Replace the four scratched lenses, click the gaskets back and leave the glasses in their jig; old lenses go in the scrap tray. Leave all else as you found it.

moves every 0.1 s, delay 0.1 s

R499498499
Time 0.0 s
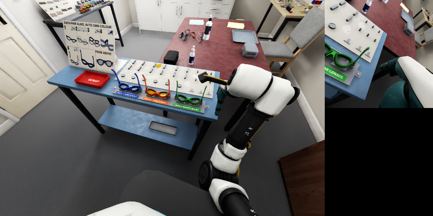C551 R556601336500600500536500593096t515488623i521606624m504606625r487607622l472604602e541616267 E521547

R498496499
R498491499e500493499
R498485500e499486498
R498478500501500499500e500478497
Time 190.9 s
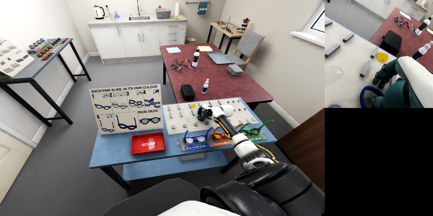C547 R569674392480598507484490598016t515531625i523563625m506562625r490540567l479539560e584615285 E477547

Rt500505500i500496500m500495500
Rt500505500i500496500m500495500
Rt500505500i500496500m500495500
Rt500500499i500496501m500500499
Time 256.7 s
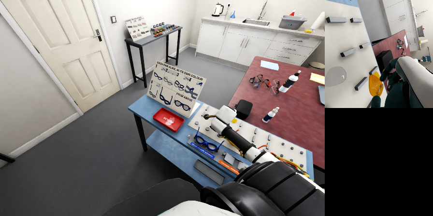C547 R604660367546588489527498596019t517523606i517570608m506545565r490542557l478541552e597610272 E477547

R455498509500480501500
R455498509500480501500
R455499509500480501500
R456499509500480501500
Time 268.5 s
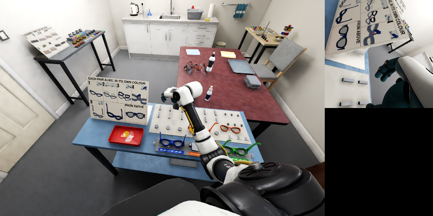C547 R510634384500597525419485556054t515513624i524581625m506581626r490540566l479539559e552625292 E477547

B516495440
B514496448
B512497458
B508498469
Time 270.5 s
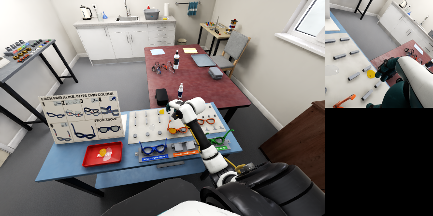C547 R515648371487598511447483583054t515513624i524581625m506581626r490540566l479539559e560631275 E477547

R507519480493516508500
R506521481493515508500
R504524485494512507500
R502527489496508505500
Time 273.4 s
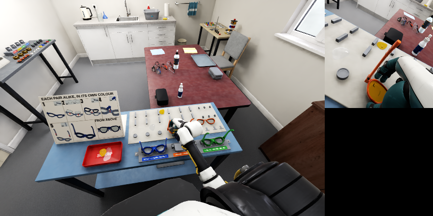C547 R516673360473596504479490597047t515516624i524577626m506578626r490540566l479539559e557635258 E477547

Rt500504500i500494500m500494500
Rt500499500i500499500m500494500
Rt500505499i500499499m500499499r500500499
Rt501512498i500496499m500497498r500500497l500501498
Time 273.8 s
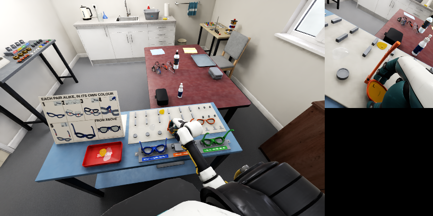C547 R516673360473596504479490597041t515517625i524573626m506573626r490540566l479539559e557635258 E477547

Rt501519496i499492498m500494497l500500497
Rm500492498r500500497l501500497
Rt501517497i499490499m500491498r500500497l501500498
Rr500500497l501501498
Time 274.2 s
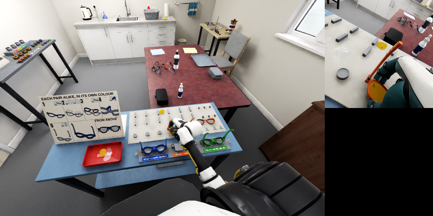C547 R516673360473596504479490597039t515519624i524573625m506573625r490540563l479539557e557635258 E477547

R499493500r500500497l500500498
R499487500i499491498r500500497l500500498
R499481500500500499500
R500480500t502518497r500501497l500501498
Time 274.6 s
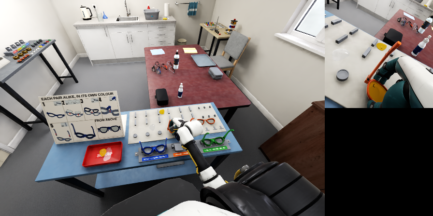C547 R516671360473596504479490597039t515519624i524572626m507573625r490540560l479539554e557634258 E477547

R500481500499500497500
R500483500499500496500
R499489500499500497500r500501499l500501499
hold
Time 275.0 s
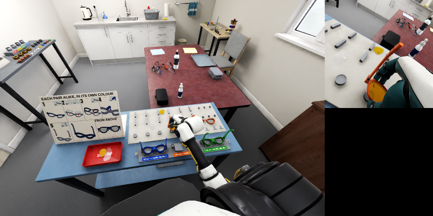C547 R516664360476597503479492597039t515519624i524572625m507573625r490541557l479540552e557634260 E477547

R499499499
Rr499501499l500501499
hold
B501504500
B505515500
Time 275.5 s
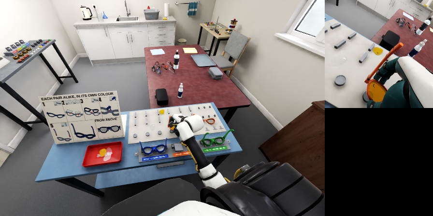C547 R516663360477597502478492597039t515519624i524572625m507573625r490542556l478542551e557634260 E477547

B510527501
B511532501
B509525501
hold
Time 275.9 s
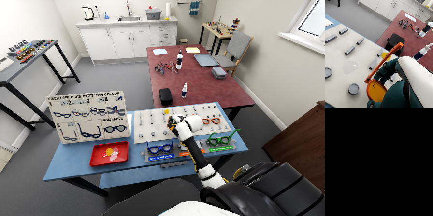C547 R515663359477597502478493597039t515519624i524572625m507573625r490542556l478542551e557635260 E477547

hold
hold
hold
hold
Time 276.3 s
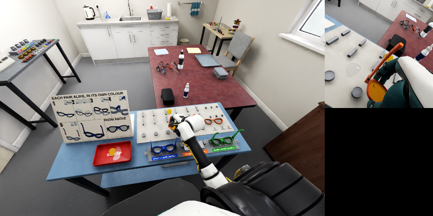C547 R517663360477597502478493597039t515519624i524572625m507573625r490542556l478542551e557634260 E477547

hold
hold
hold
hold
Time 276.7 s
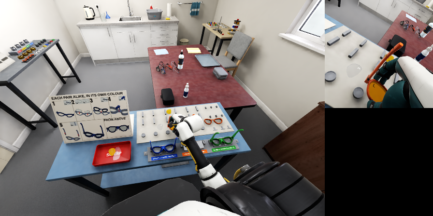C547 R516663360477597502478492597039t515519624i524572625m507573625r490542556l478542551e557635260 E477547

Rt503518496m499492498r500501500
hold
R500499497
R505499489500500499500
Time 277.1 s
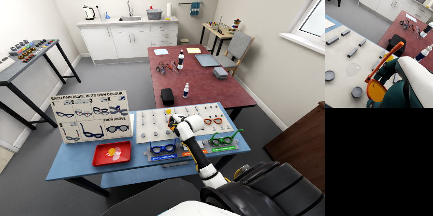C547 R516663360477597502478493597039t516519624i524573625m506573625r490543556l478542551e557634260 E477547

R512501480500500498500
R518502472500500498500
R521503469499500498500
R522502467499500497500
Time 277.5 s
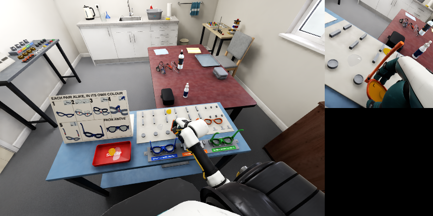C547 R522664352479598502478493597039t517519624i524573625m506573625r490543556l478542551e564633254 E477547

R521503468t500518497
R521503468500500497500
R519503470
R516502475499500498500
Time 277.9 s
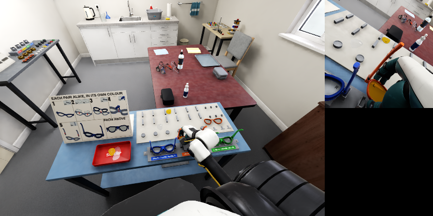C547 R531666339482598502478494597039t516519625i524573625m506573626r490543556l478542551e577627243 E477547

R511502482499500498500
R505500491
R501500497
hold
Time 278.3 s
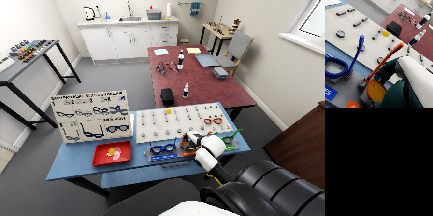C547 R536667333484599501478495597039t516519625i524573625m506573626r490543556l478542551e586621237 E477547

hold
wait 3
R498499501
hold
hold
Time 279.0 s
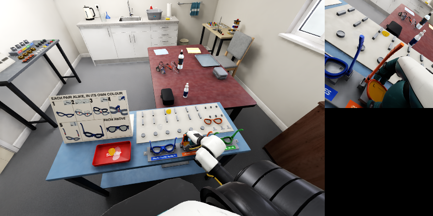C547 R536667333484599501478495597039t516519625i524573625m506573626r490543556l478542551e586621237 E477547

hold
R499503501501499500500
R499507501502498500500
R499509500
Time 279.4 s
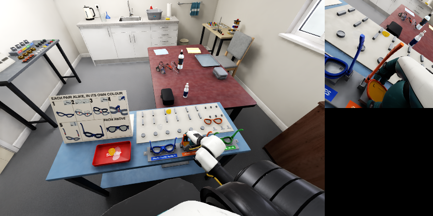C547 R536668333484599502477494597039t516519625i524573625m506573626r490543556l478542551e586621237 E477547

R499507500
R498504500
R498501501
hold
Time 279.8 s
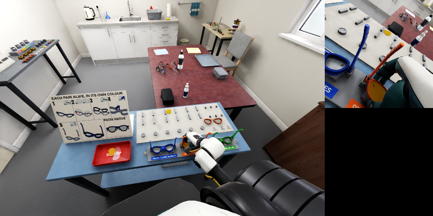C547 R536670333484599503476494597039t516519625i524573625m506573626r490543556l478542551e584622236 E477547

hold
hold
R499500500500500501500
R499501500
R499502500t500518496
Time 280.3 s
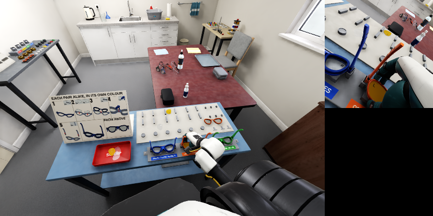C547 R536671333483599503476493597039t516519625i524573625m506573626r490543556l478542551e584621236 E477547

R499502500
R499502500
hold
R499501500
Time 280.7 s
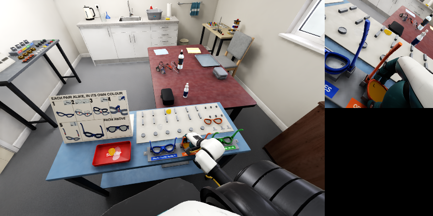C547 R536672333483599503477493597039t515519624i524573625m506573626r490543556l478542551e584621236 E477547

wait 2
Rt501513497i499493498m500494498
Rt500504500i500498500m500498500
Rt500499500i500501500m500501500
Rt500497500i500503500m500503500
Rt500495500i500505500m500505500
Rt500495500i500506500m500507500r500498503l500498503
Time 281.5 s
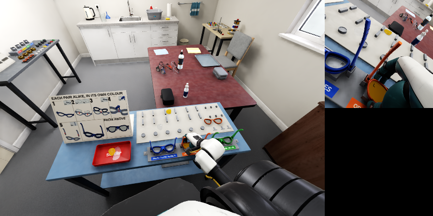C547 R536672333483599503477493597043t515517625i524575625m506575626r490543556l478542551e584622236 E477547

R498499501t500497500i500504500r500498506l500499503
Rm500502500r500499504l501498506
Rt500501500r500500503l501499503
Rm500499500r500500502
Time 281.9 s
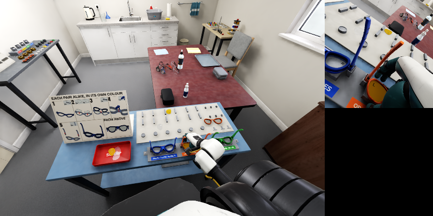C547 R536672333483599503477493597053t515513624i524580625m506581626r490541561l478540554e584622236 E477547

Rr500500502l500500502
Rr500500502
Rr500500502
Rr500500502l500500502
R499495501r500500502
R499489500l501500501
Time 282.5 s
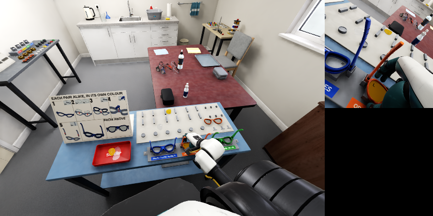C547 R536672333483599503477493597051t515514624i524580625m506580626r490541564l478540558e584622236 E477547

R499484500r500499501
R498483500
R498487500l500499500
R498493500
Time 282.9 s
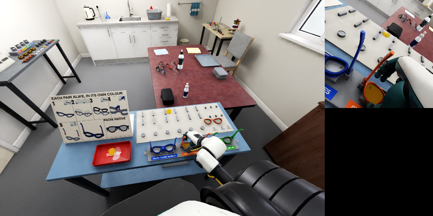C547 R536668333483599503477493597051t515514624i524580625m506580626r490540566l479540559e587620237 E477547

hold
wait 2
Rt500499500i499501500m500499499
Rt500494501i498507501m499489495
Rt500485501i495517501m499471479
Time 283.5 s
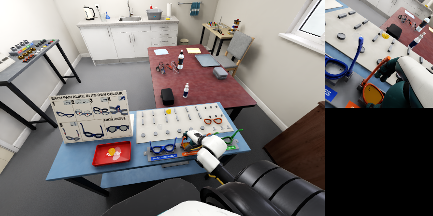C547 R536666333483599503477493597051t515514624i524580625m506580625r490540566l478539559e588619237 E477547

Rt500478499i494522499m500466460
Rt500481498i493517497m501477457
Rm501492475
Ri498503499m501499489
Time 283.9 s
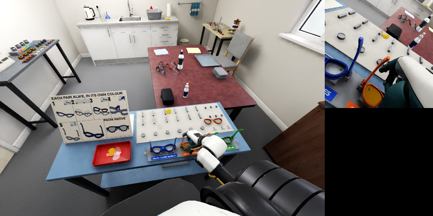C547 R536666333483599503477493597066t515492624i517603625m506544586r490540566l478539559e588619237 E477547

Rm500500496
hold
R499493501t500514501i500489502
R500482501500499499500t500516500
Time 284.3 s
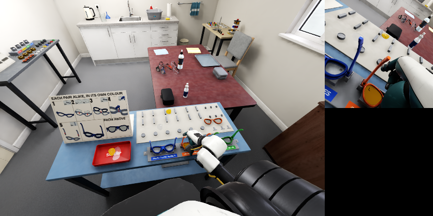C547 R536666333483599503477493597071t515488623i515606624m506543575r490540566l478539559e588619237 E477547

R499477505500498498500t500514498i500487500
R496481513500498498500t500509493i500489493
R491492525499498498500t501510485i500489488
R487502538499498497500t501508492i500493493
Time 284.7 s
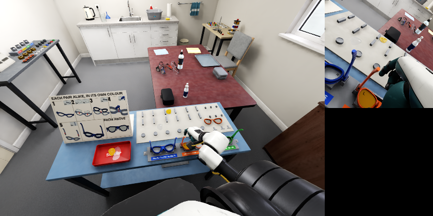C547 R536659334485599503475494597047t515505623i515591625m506543575r490540566l478539559e593616243 E477547

R482509548500497497500t500506499i501494498m500500498r500500499l501501499
R480511553500497497500t499501497i500498494m500500499r500501500l501500500
R480511554500497496500t499504496i500497499
R481511554500497496500t500499495i500501495m500500501r500500501l500500501
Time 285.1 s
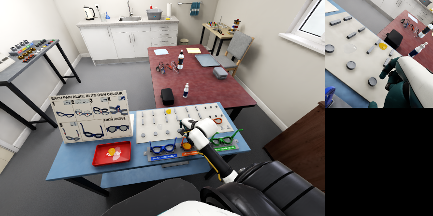C547 R530661352488599501471495596031t516515614i516579615m506544573r490540565l479539559e575629256 E477547

R481511554500497496500t500501500i500498500m501500500r500500499l500500499
R481511554500497497500t500497499i500501496m500500501r500499500l500500501
R481511553501497497500t500503500i500498500m500500499r500500499l500500499
R481511554501497496500t500498500i500502500m499500500r500500501l500500501
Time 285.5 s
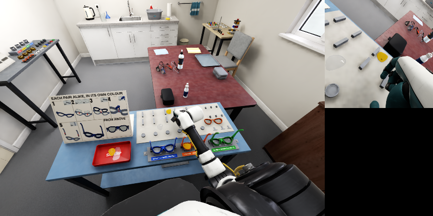C547 R523667374493600500466498594030t515515610i515578612m507543574r490540565l479539559e555632275 E477547

R482511553501497496500t500499499i500501499
R482511551501497496500t500498499m500500501
R485509544501498497500
R489506533501499498500
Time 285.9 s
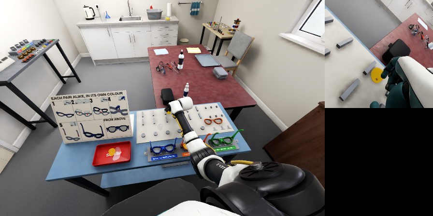C547 R516672395498600499462500592032t515514609i516579610m506543574r490540566l479539560e540625295 E477547

R494503520501499498500
hold
hold
R501498498501501500500
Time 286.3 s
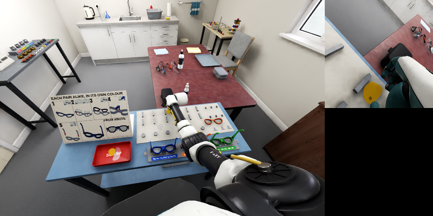C547 R512674405500600499460501592032t515514609i516579610m506543574r490540566l479539560e533617304 E477547

hold
hold
hold
hold
R500498498
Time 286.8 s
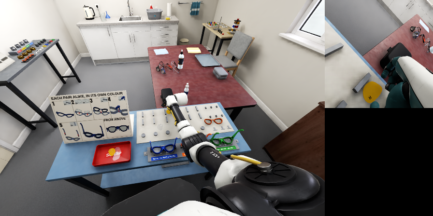C547 R513674405500600500461500592032t515514609i516579610m506543574r490540566l479539560e533617304 E477547

R500497497
hold
hold
hold
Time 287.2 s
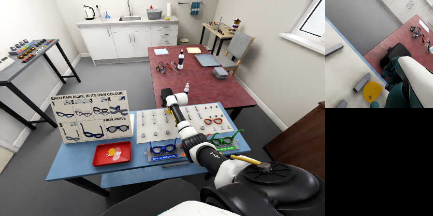C547 R513674404500600500461500592032t515514609i516579610m506543574r490540566l479539560e533618304 E477547

R500503498500499500500
R500508497
R500510497
R500508498
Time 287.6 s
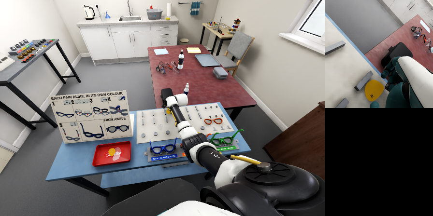C547 R513675404500600500460500592032t515514609i516579610m506543574r490540566l479539560e534618304 E477547

R500503499
hold
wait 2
R499500498
R499502499
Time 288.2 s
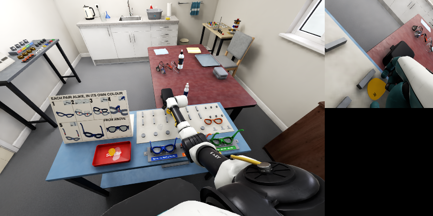C547 R513678404500600500460500592032t515514609i516579610m506543574r490540566l479539560e533618304 E477547

R499504499
R500498498
Ri500501501
R500498499i500501501
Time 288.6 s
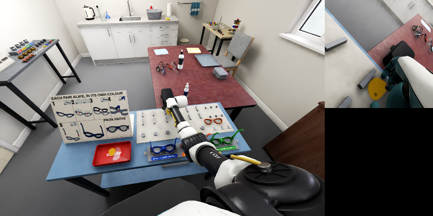C547 R513679404500600500460500592032t515514609i515579610m506543574r490540566l479539560e533617305 E477547

hold
hold
Ri499502500
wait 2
R499499499t500501500i500499500
Rt501504499i501496499m500500498r500500498l500500498
R499500499m500500497r500500497l501500497
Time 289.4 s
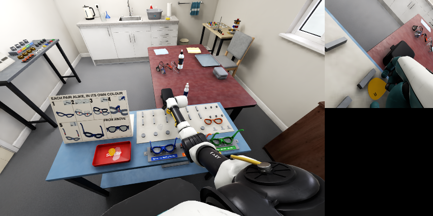C547 R513679404500600500460500592033t515514609i515580610m506543574r490540566l479539560e533618304 E477547

Rt500504499i500496499m500500497
Ri500497499m500500497r500500497l501501497
Rt500503498i500497498m500500497r500500497
Rt501504498i501496498m500500497r500500497l500500498
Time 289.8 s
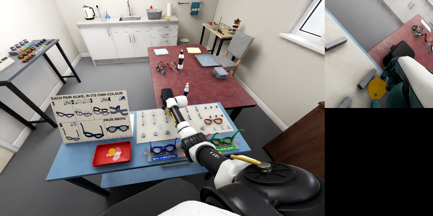C547 R513679404500600500460500592026t516518608i516576608m506544571r490540564l479539557e533617304 E477547

Rm500500497r500500497l500500498
Rm500500497l500500498
Rm500500497r500501498l500501498
Rm500501498
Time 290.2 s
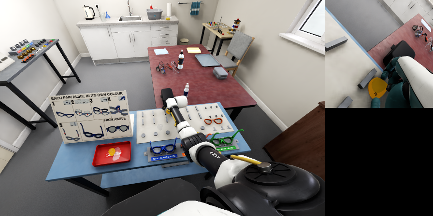C547 R513679404500600500460500592024t517520606i517574607m506544567r490540560l479540554e533617304 E477547

Ri500496499m500501498r500501499l500501499
R500493498501499500500r500501499
R500485497
R503482493500496500500
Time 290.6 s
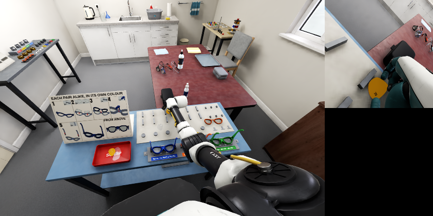C547 R513679404500600500459500591025t517520606i516574607m506545564r490541558l478541553e533618304 E477547

R506487487500492500500
R510492480500487500500
R514495473500483500500
R516495470500481500500
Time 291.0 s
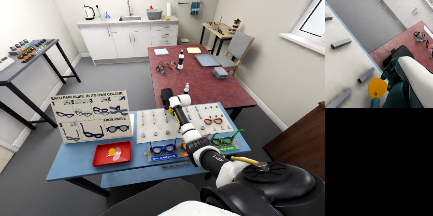C547 R515674400500600501450500587025t517520606i516574607m506545564r490542558l478541552e539621300 E477547

R517496468499480500500
R516496468499480500500
R516496468499480500500t499503499r499501499
R516496469500480500500
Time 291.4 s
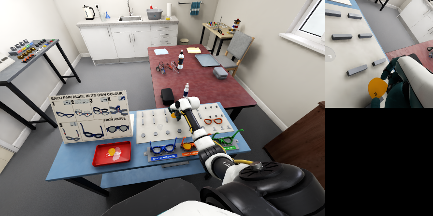C547 R521673389500600500432500573025t517520606i516574607m506545564r490542558l478541552e552624293 E477547

R517496469500479501500
R515498472499481501500
R512500476499483500500
R508504484499486500500
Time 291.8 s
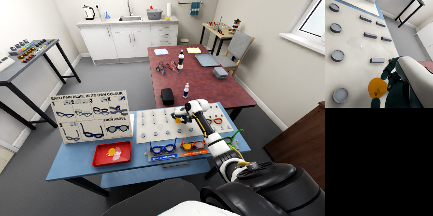C547 R528672376500600501413500549024t516520606i516574607m506545564r490542557l478541552e565624288 E477547

R504507492500489500500
R500507497500494500500
R499504499499497500500
hold
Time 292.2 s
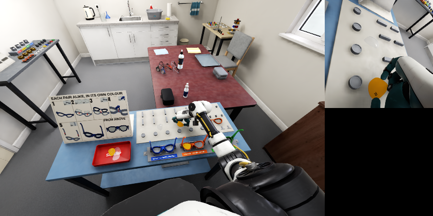C547 R531675372500600501406500534024t516520606i516574607m506545564r490542557l478541552e568623288 E477547

hold
R499499499
R498504500501501500500
R497509500
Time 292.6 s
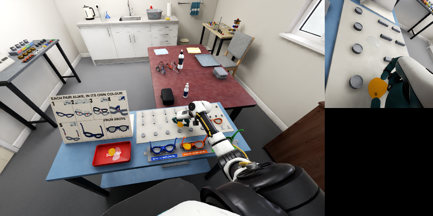C547 R531675372500600500406500534024t516520606i516574607m506545564r490542557l478541552e567623288 E477547

R498507500500501500500
hold
hold
hold
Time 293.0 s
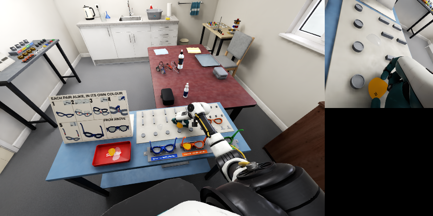C547 R530678372500600500406500535024t516520606i516574607m506545564r490542557l478541552e566623288 E477547

R500499499t498503500i501496499
R499500499
R499502499
R499503499t500504499i501495499
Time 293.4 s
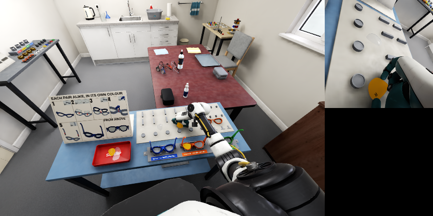C547 R530678372500600500406500535025t515520607i517574607m506545564r490542557l478541552e566623288 E477547

R499503499
hold
R499498499
hold
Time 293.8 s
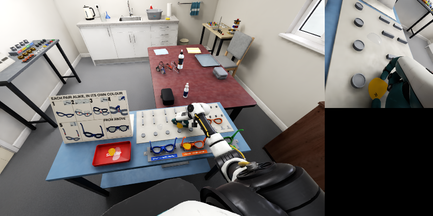C547 R530679373500600500406500535025t515519607i517574607m506545564r490542557l478541552e565624289 E477547

hold
hold
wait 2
Rt500503499i500497499
Rt500501500i500499500
